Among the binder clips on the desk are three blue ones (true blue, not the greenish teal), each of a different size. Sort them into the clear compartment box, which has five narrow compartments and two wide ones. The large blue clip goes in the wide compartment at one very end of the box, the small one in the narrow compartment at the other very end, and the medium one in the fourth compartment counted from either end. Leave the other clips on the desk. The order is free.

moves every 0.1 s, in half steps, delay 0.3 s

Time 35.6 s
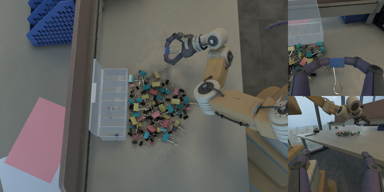C569 R611868445422507437438513578126t500426646i500574647e708838463 L490861430418557508510500600027t500524630i500481630e533821363

L401482460499496504500t500497499i500504499
L406484463501496504500
L408484466501496504500t500496498i500506498
L415490470501498502500
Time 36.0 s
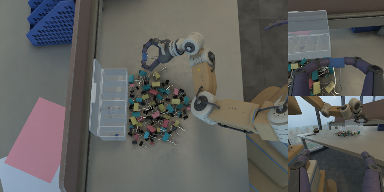C569 R611868445422507437438513578126t500426646i500574647e708838463 L467857422417556505506501600027t500524630i500481630e532824357

L422496474501498502500e490484507
L435502482t500496499
L447506487
L465506492
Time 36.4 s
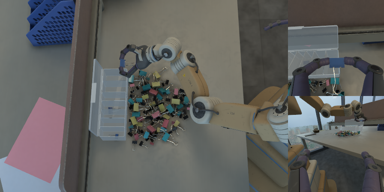C569 R611868445422507437438513578126t500426646i500574647e708838463 L447855414416554502503501600026t500524630i500481631e531823357

L487502496
Lt500497499i500505499
Lt500498499i500504499
hold
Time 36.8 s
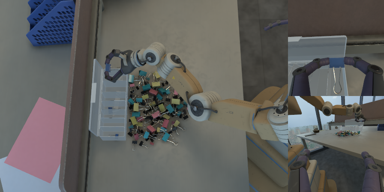C569 R611868445422507437438513578126t500426646i500574647e708838463 L437856412416554502502500600026t500523630i500481631e529820360

hold
hold
L504498499
hold
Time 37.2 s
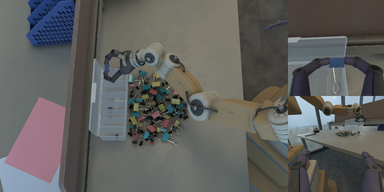C569 R611868445422507437438513578126t500426646i500574647e708838463 L437856412416554502503500600026t500524630i500481631e530820360

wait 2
L504512495
L503530490
L503536490
L504534495
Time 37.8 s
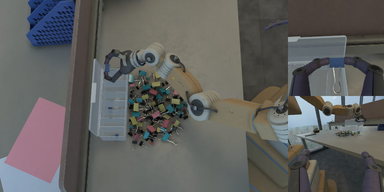C569 R611868445422507437438513578126t500426646i500574647e708838463 L437857412416554502503500600026t500524630i500481631e530820360

L503528497
L502518499
L502506499
hold
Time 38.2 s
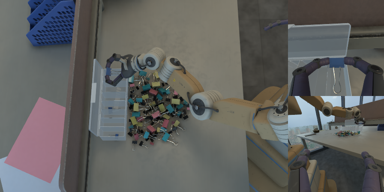C569 R611868445422507437438513578126t500426646i500574647e708838463 L437865411416554502503500600026t500524630i500481631e532821362

L501496496
hold
hold
hold
hold
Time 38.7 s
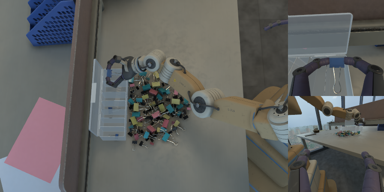C569 R611868445422507437438513578126t500426646i500574647e708838463 L437867411416554502503500600026t500524630i500481631e532821363

L501494496
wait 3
Lt500499500i500502499
Lt500499500i500501500
Lt500502500i500498500
Lt500505500i500496500
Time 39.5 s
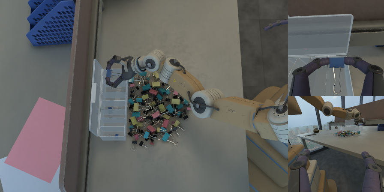C569 R611868445422507437438513578126t500426646i500574647e708838463 L437867411416554502503500600026t500524630i500481631e532821362

Lt500508501i500490499
Lt500506500i500492499
Lt500501500
Lt500498499i500499500
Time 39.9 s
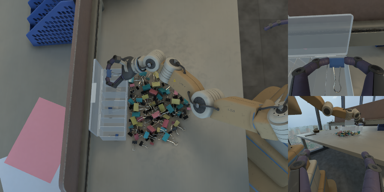C569 R611868445422507437438513578126t500426646i500574647e708838463 L437867411416554502503500600033t500527630i500478631e532821362

hold
hold
hold
L511472497t500505505i500488511
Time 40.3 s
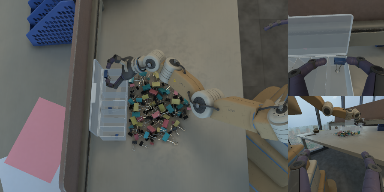C569 R611868445422507437438513578126t500426646i500574647e708838463 L437867411416554502503500600041t500529630i500471631e532821362

L524444496t500510512i500487514
L540432497t500512513e489512459
L553432496t500508509i500495505e486504461
L561438496t500505504
L561448498t500503502
